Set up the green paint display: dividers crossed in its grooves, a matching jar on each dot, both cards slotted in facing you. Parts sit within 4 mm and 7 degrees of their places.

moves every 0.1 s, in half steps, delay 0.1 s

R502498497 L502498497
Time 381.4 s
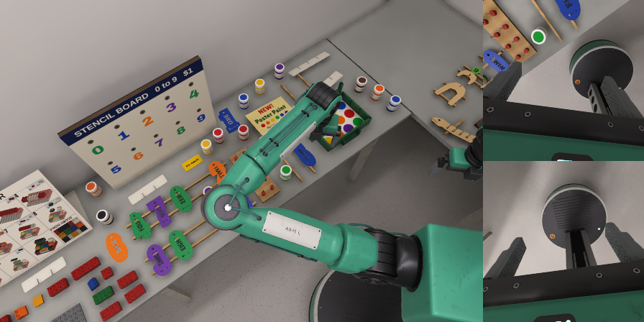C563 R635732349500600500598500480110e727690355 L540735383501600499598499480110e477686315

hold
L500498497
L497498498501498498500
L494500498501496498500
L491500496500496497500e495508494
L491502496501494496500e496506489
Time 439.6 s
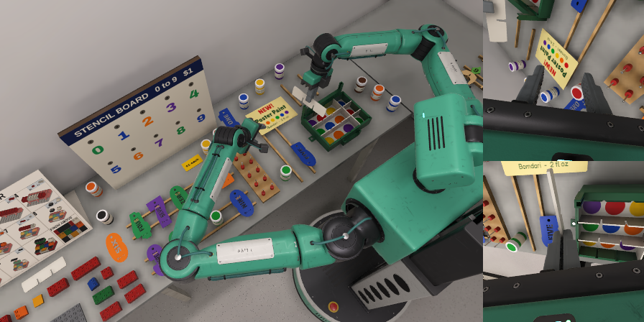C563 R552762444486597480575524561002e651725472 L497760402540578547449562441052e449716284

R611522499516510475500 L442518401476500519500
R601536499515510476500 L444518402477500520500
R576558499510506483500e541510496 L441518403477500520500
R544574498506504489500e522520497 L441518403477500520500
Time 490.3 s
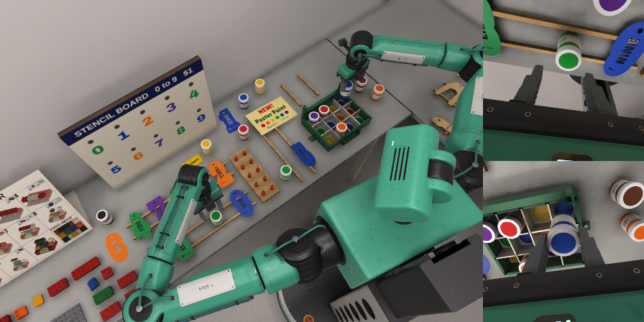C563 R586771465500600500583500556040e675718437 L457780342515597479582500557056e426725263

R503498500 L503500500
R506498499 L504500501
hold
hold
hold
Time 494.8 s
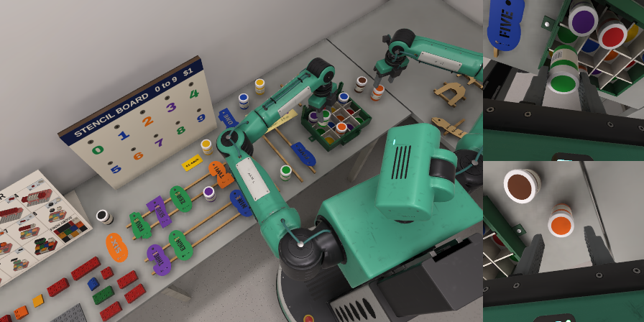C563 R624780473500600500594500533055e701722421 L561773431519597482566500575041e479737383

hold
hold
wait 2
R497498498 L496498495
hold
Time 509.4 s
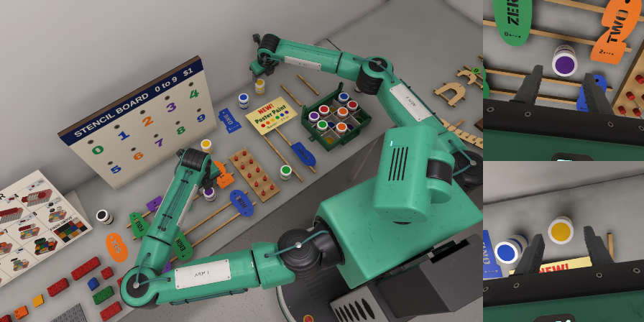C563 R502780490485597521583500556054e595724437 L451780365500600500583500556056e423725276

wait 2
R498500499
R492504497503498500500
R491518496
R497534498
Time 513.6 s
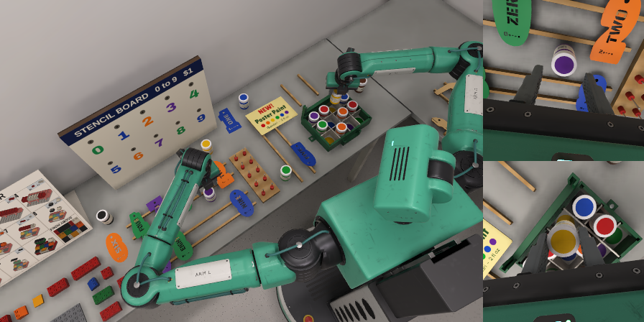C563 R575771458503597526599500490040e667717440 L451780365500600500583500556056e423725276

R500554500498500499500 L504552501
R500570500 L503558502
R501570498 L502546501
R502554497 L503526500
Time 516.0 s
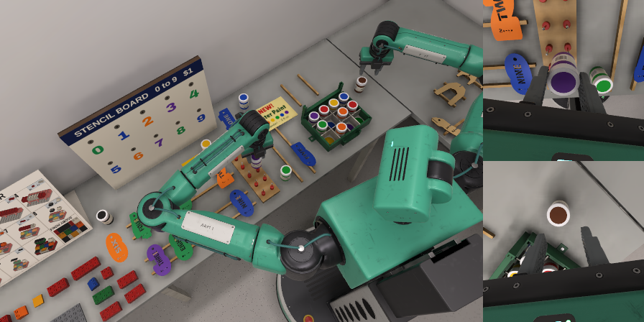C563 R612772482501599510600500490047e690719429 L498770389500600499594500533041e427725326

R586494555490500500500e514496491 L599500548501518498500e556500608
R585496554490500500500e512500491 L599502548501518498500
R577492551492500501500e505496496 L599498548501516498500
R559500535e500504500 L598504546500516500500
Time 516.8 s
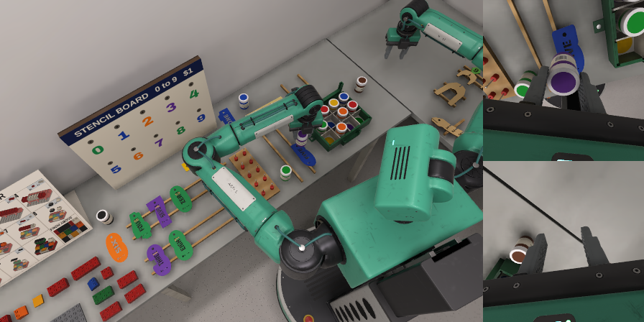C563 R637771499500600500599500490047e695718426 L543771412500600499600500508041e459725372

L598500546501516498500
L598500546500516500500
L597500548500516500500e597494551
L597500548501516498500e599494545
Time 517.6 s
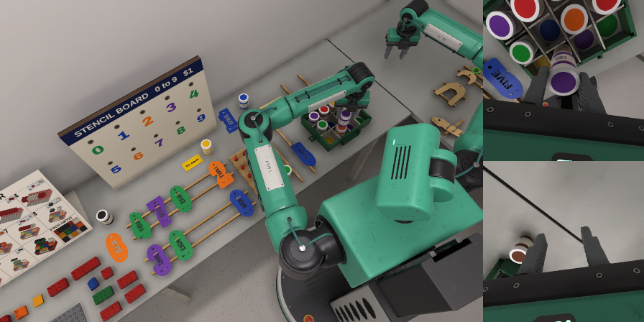C563 R637771499500600500599500490047e695718426 L584772432500600499599500485041e501724392

L542498521501506498500
L517498508
L503498500501502498500
hold
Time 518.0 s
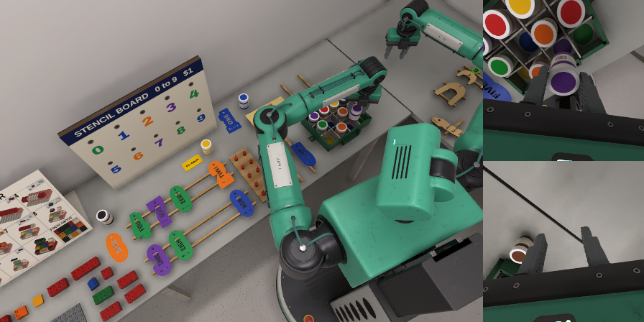C563 R637771499500600500599500490047e695718426 L590773435501600499598499481041e507724393

hold
hold
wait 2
R498496496 L495498496
hold
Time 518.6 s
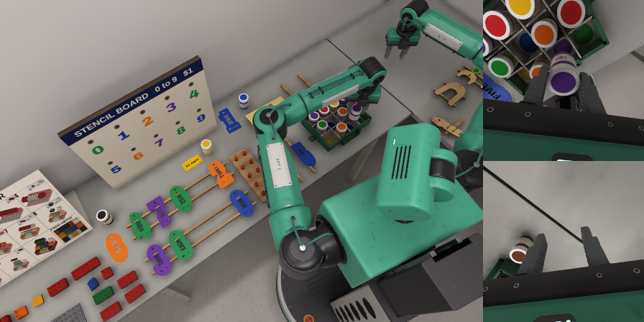C563 R637771499500600500599500490047e695718426 L590773435501600499598499481041e507724393

hold
hold
L501522496500500503500
L501550496
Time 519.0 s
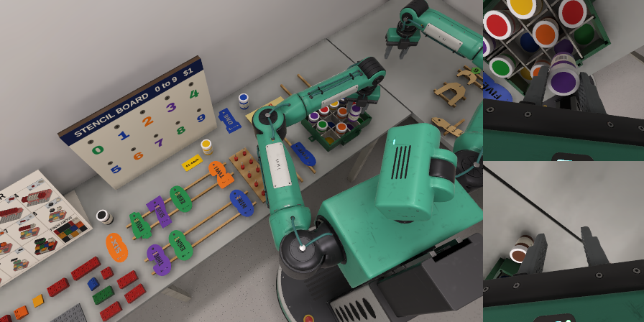C563 R637771499500600500599500490047e695718426 L589773435501600499598499481041e507725393

L500568497e506532499
L498566499
L498554499
R494496495500498500500 L500540497
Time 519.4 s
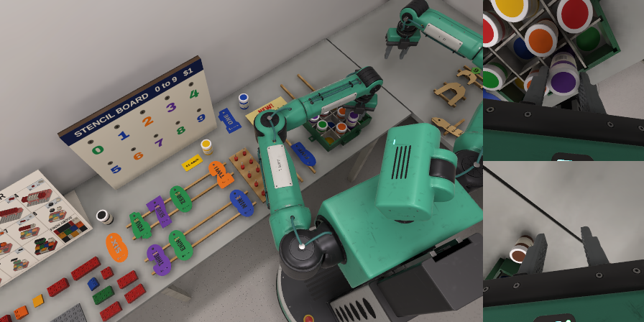C563 R637771499500600500599500490047e695718426 L590787435499600499598500481041e507732392

R473498492500496500500 L500522497
R444500488503492500500 L498512496500500500510
R415502483504490501500 L497502498500500500507
R396504479506486502500 L497496498
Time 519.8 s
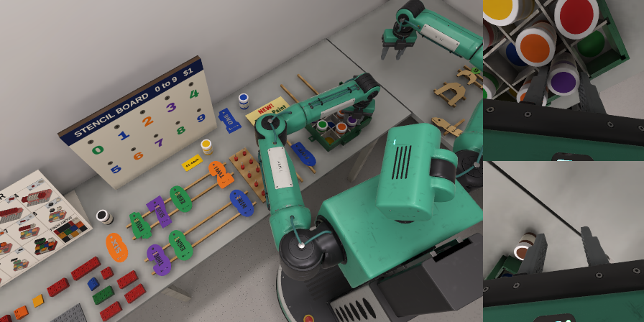C563 R629771498500600501600500494047e691718429 L590792435499600499598500481051e507734392

R388504476506486502500 L500494497
R386504474506486502508 L500492497
R387504477506486502500 L495472496500498500500
R387504477506484502500 L485452496
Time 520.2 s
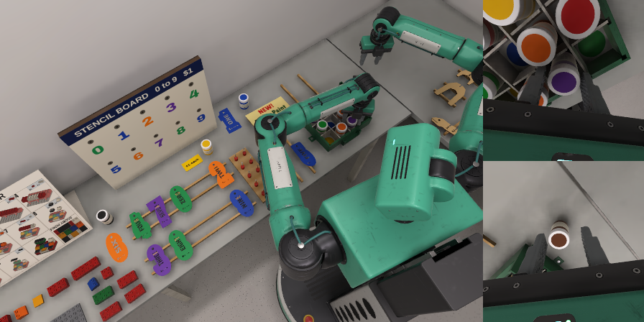C563 R606773493498600505600501504055e679719435 L589791435499600499598501481048e507733392

R387504477506484502500 L454444491500492500500
R385504476506486502500e423498529 L422452487500488500500e425472486
R385504476506486502500e415496529 L399470484500484500500
R387502477506486502500 L390488482500484500507
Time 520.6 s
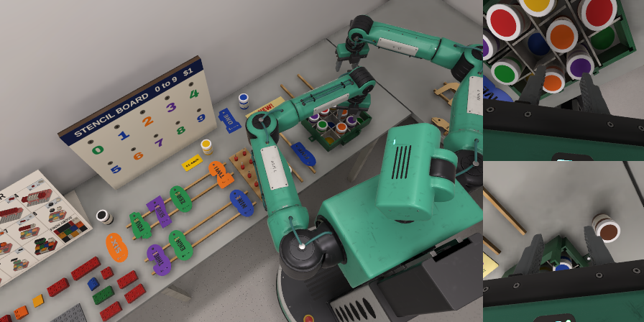C563 R582774489497600509599502515055e664718441 L578781434499600499599500488048e493727390

R387504477506484502500 L388498483500482500500
R388504478506484502500 L389500484500482500500
R388504476506486502500 L389498484500482500500
R386504474506486502500 L388498483500482500500
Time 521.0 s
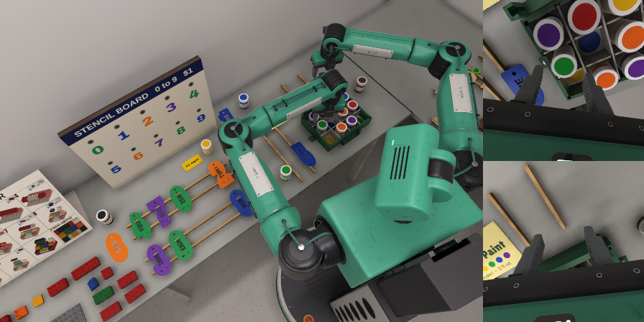C563 R558775485494599512597502526055e646719445 L555780431500600500600500501055e473728381

R388504476506486502500 L390498482500482500500e417494447
R388504478506486502500 L390498482500484500500e422496444
R388504478506484502500 L390496482499484502500e428496443
R388504476506484502500 L390498482499482502500
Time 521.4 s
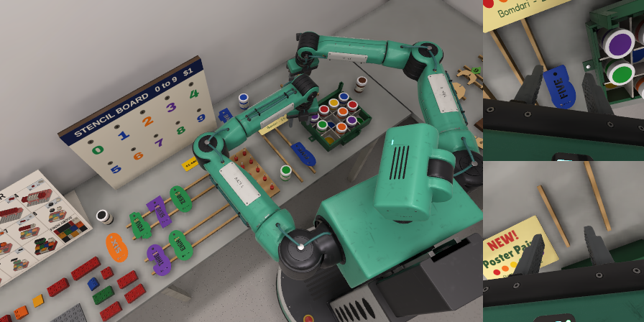C563 R534776480492598515593502536055e625720445 L531780427500600500599500513055e456728369

R388506476506486502500 L388498483500482500500
R388502478506486502500 L390496482500484500500
R388504476506486502500 L390498482502482501500
R390504477508486503500 L390498482502482501500e449496434
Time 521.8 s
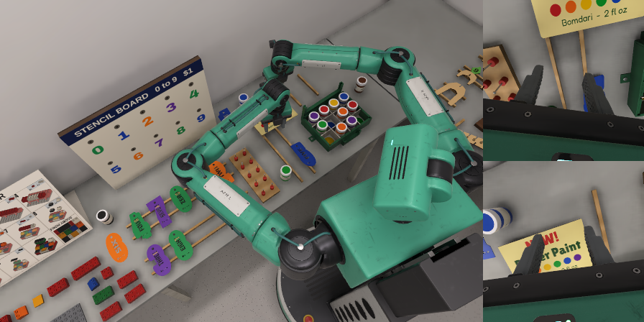C563 R510778476490598518589501546055e603721440 L508780424500600500597500526055e442728355

R391504478508486503500 L389498484500482500500e455496436
R398504478506486502500 L391498485499482502500e462494441
R424502485504488501500 L394498485499484502500
R452500491503492502500 L392496484500484500500
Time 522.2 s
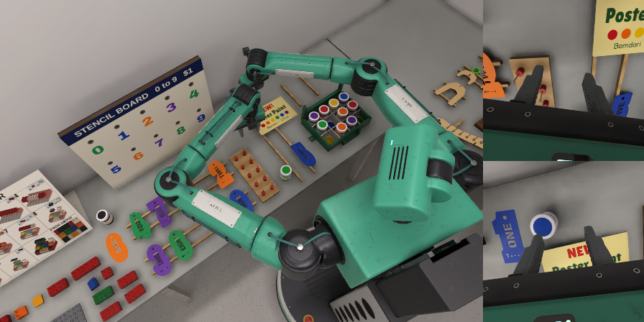C563 R487779471487597521584500555055e582723430 L484780421500600500592500538055e433727341

R480498497 L393496482500482500500
R497498498 L395498483502482501500
L396498484500484503500e481496453
L401498485499484502500e487496465
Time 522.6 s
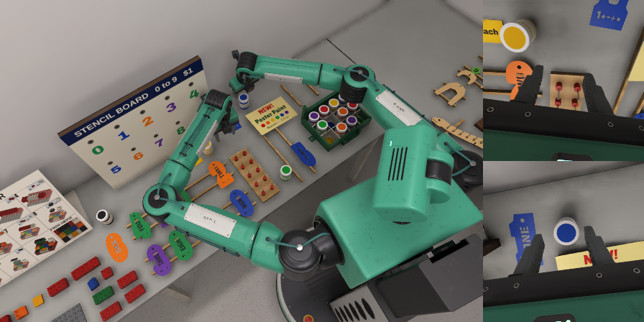C563 R483780471485597521583500557055e579723428 L461780418500600500587500550055e428727329

R504498498 L426496489500488500500e491494476
L453498492500492500500
L478496496
hold
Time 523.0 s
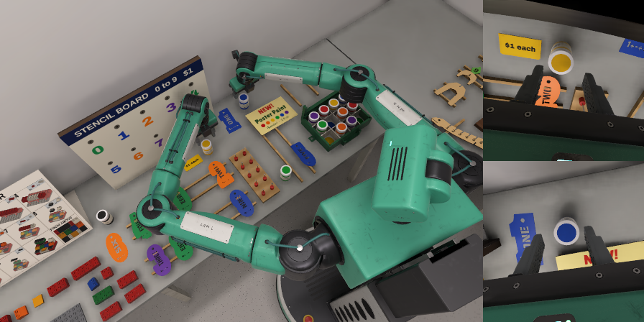C563 R483780471485597521582500557055e579723429 L446780416501600500583500556055e426726324

hold
hold
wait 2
R506498499 L507498500
L509498502
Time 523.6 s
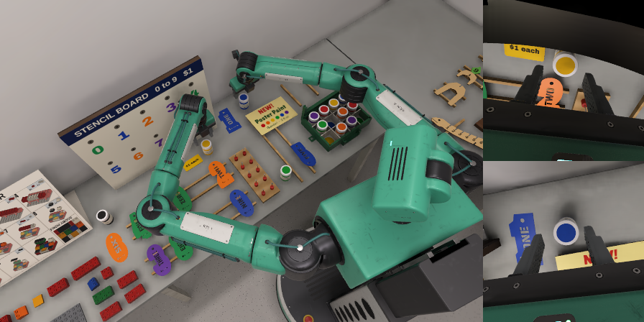C563 R483780471485597521582500557055e580723429 L446780416500600500583500556055e426726324

hold
hold
hold
R503520500
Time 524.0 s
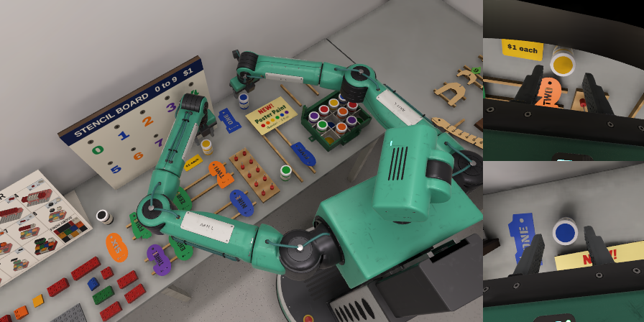C563 R483780471485597521583500557055e580723429 L447780416500600500583500556055e427726325

R504544501
R506552499
R504542498
R502526497
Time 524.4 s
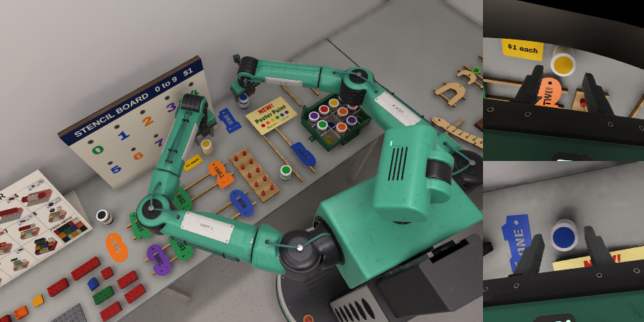C563 R483788471485597521583500556055e579728428 L447780416500600500583500556055e427726325

R504514498500500500480
hold
R503496500
hold
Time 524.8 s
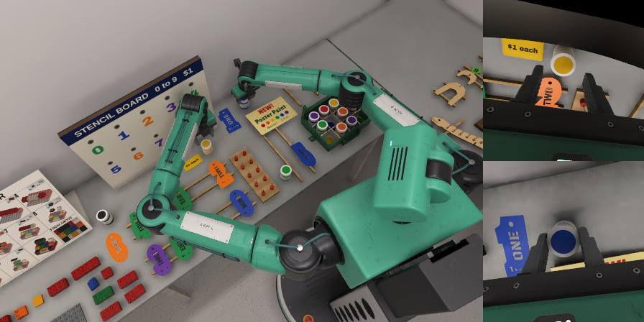C563 R483791471485597521583500556040e579729428 L447780416500600500583500556055e427726325

R502490497
R504468498500500500493
R504440498500500500504
R504410498
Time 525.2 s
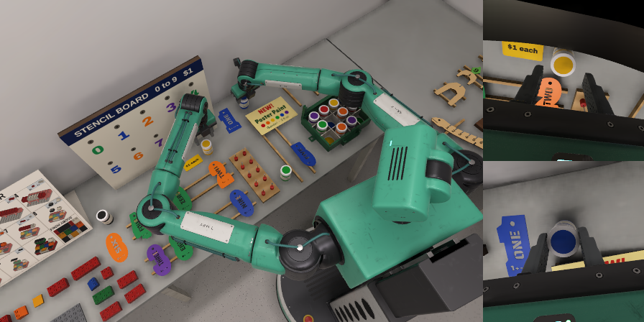C563 R483787471486597521583500556040e579726429 L447780416500600500583500556055e427726325

R511392496500502500500
R533392490500508500500
R560410480500514500500
R587444471500522500500
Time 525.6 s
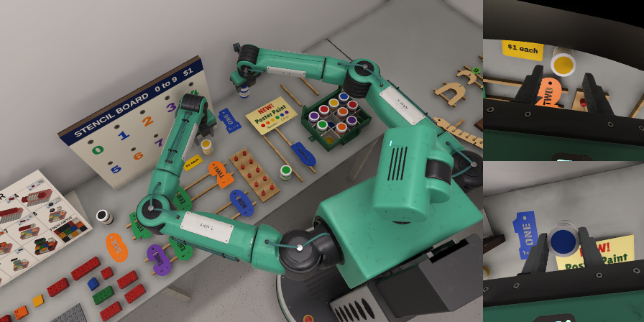C563 R487766470486597522585500553040e587714433 L447780416500600500583500556055e427726325

R605474464500526500500
R615492461500528500500
R616498460498530499500
R617500458498530499500
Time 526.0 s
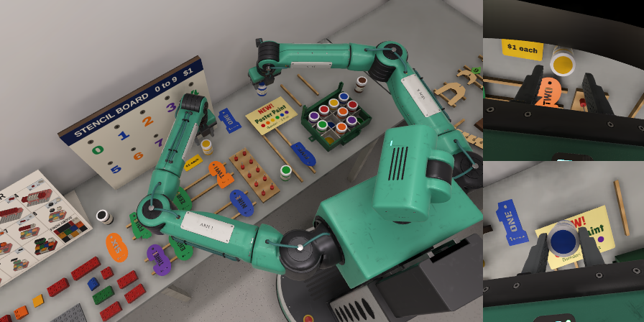C563 R509761463490596525593500537040e610710442 L447780416500600500583500556055e427726325

R616500460498530499500
R616500460498530499500
R616500460498530499500
R617502458498530499500
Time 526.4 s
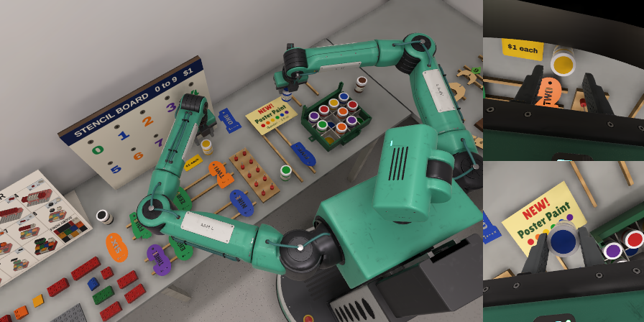C563 R532761454496596526599500516040e630709445 L447780416500600500583500556055e426726325

R617500458498530499500
R616500460500528500500
R613504460500528500500
R606522462498528499500
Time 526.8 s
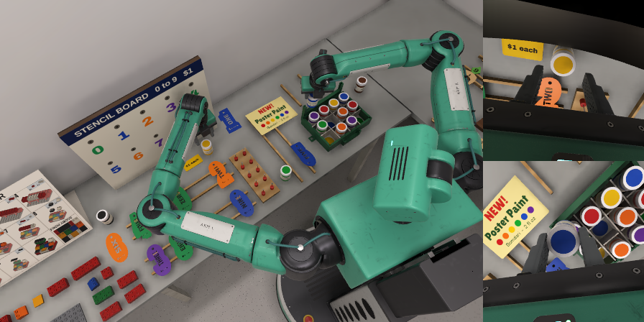C563 R553761447500596527600500498040e645708444 L447780416500600500583500556055e427726325

R591540466498524499500e568520489
R557548478498514499500e540520493
R526542489
R508526496498502499500
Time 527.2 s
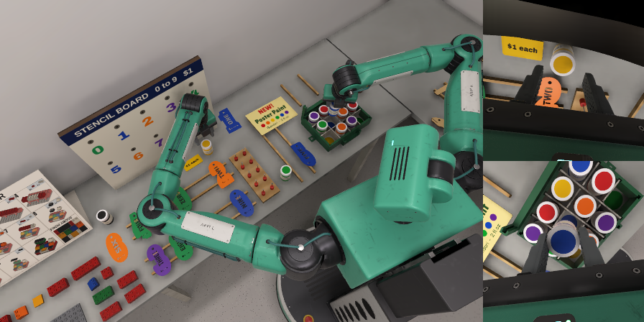C563 R571769441505596526598500482040e660712442 L447780416500600500583500556055e427726325

hold
R501498498
hold
hold
hold
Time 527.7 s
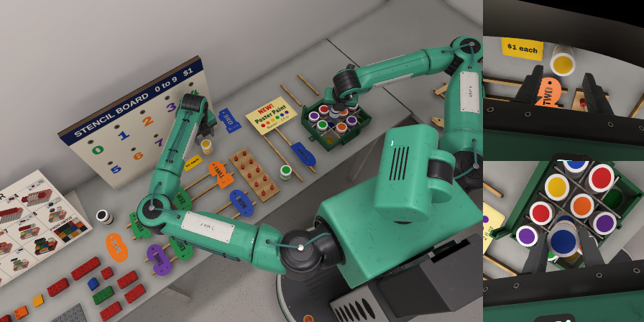C563 R572771440506597526598499481040e660713442 L447780416500600500583500556055e427726325

hold
R498498499
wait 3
R502526497 L501526498
R501554498500500503500 L501552498
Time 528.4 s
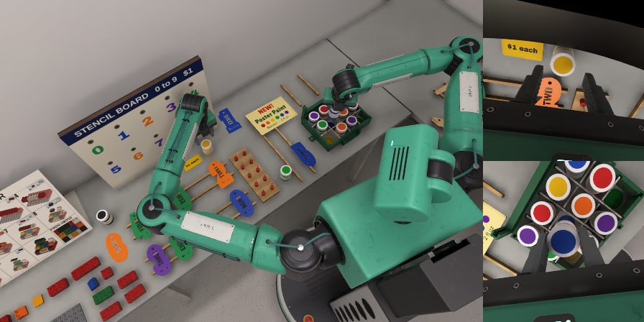C563 R571771441505596526598500481040e660714442 L447780416500600500583500556055e427727325

R501570498 L501560498500498500500
R503568500 L501544498
R502556497 L502528497
R502540497 L501514498502500501480
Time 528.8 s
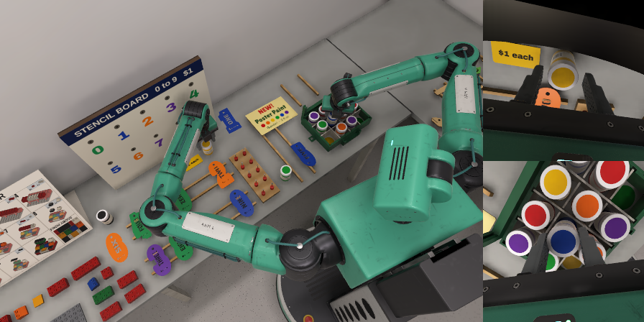C563 R572786441505597526598500481040e660722443 L447792416500600500582500557055e427731325

R501522498
R501514498500500500510 L501498498
R501502498500500500508 L501494498
R501498498 L501492498
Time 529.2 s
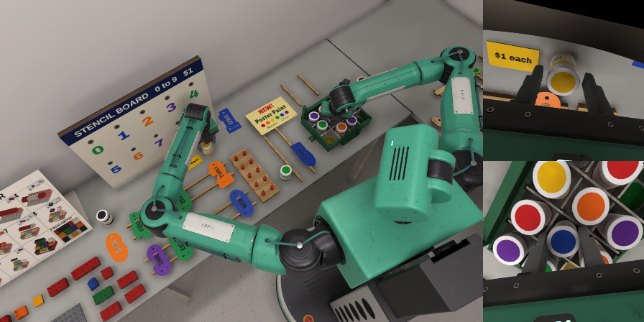C563 R571791440505597526598500481050e659724443 L447793416500600500582500557053e427731325

L501472498
R501492498 L501444498
R504472498 L506414499500502500500
R507446500500498500500 L516396499500504500493e502458514
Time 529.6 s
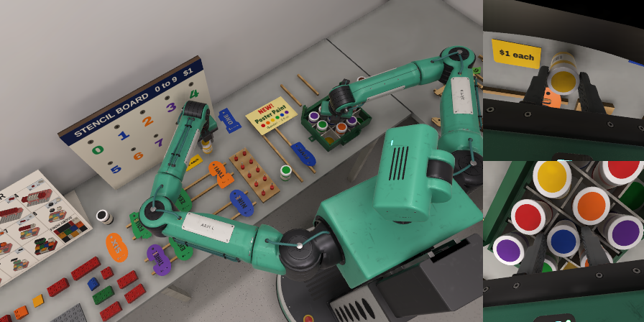C563 R571790440505597525598500481048e660722443 L447785416500600500582500557041e427728324

R525424504497494500500 L546412499500508500504e506464522
R547416508496488499500 L579438502500514500500e510474533
R576438515493482500500 L603470503500518500500
R598466519491476498500e609488455 L615490504498520499500
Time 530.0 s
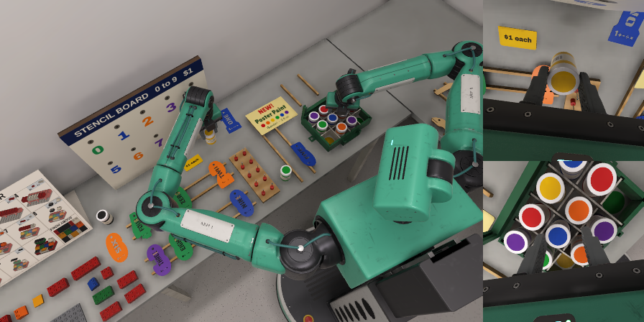C563 R578775442503597524599500487048e671716439 L458770416500600500586500550041e428722329

R609486522490474497500e614498446 L616500505498520499500
R610494520490472497500e610502438 L615502504500522500500
R610496520490472497500 L613502503500522500500
R610496520490472497500 L613502503500522500500
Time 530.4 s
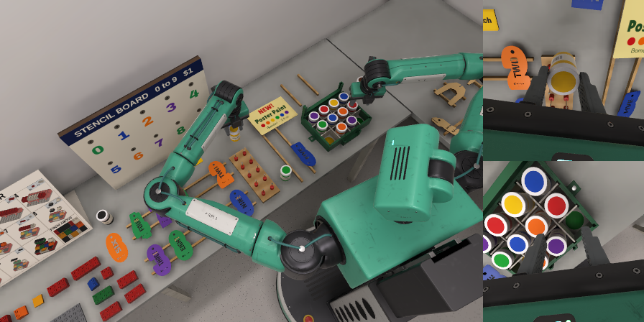C563 R600772446500599517600498507048e695716425 L482770417500600500593500537041e433723341

R609496522490472497500 L615502504501520498500e537498563
R609496522490472497500 L613502503501520498500
R608496519490472497500 L610500503498520499500
R610496520490472497500 L612502502498522499500
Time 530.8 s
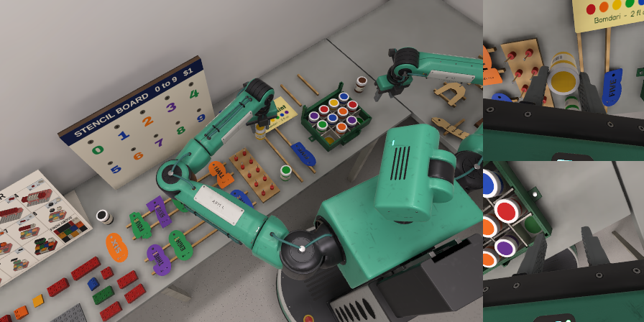C563 R624771451499600509596498527048e712718410 L506770418500600500598500522041e442723354

R607496521490474497500 L613502503500522500500
R600494518490474497500 L612502502501522498500
R576494512494480498500 L612502502501520498500e566496565
R550496507497488498500e512502481 L610502503500520500500
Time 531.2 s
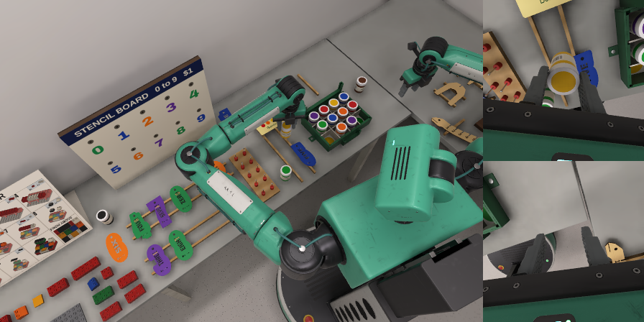C563 R646771456499600501589500545048e721721398 L530771419500600499600500506041e455723369

R520496503498494499500 L609502502500520500500
L610500503501522498500
R498500496 L608504499500522497500
L602500502500518500500
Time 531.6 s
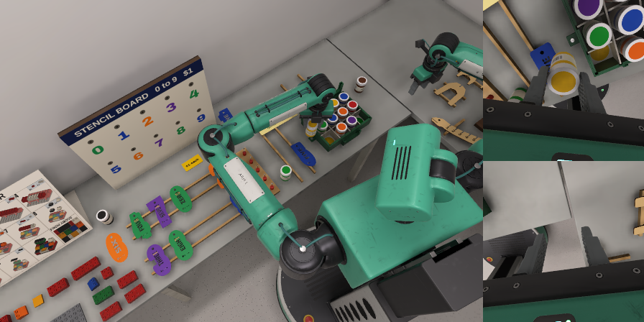C563 R650771457499600500587501549048e721720397 L551772420500600499600500493041e468722378

L577500501500514500500
L548498499501510498500
L521498498
R497496498
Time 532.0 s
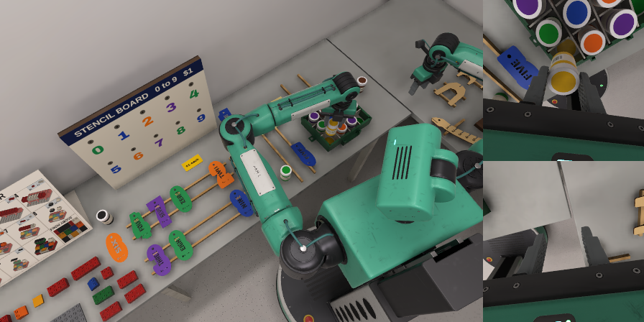C563 R650771457499600500587500549048e721720397 L568772421500600499598500482041e482723386

L500498497500500500500
hold
hold
hold
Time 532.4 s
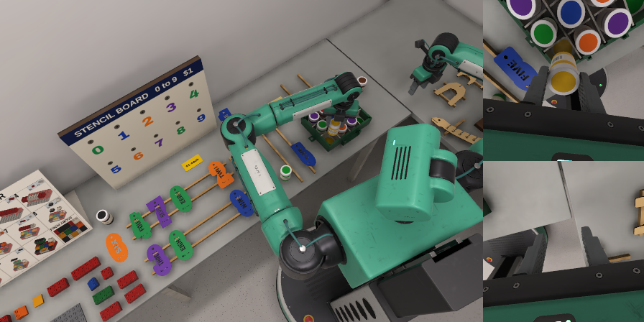C563 R650771457500600500587500549048e721720397 L569772421500600499598500481041e483723386

L495498496
R496496495 L494498495
L495498496
hold
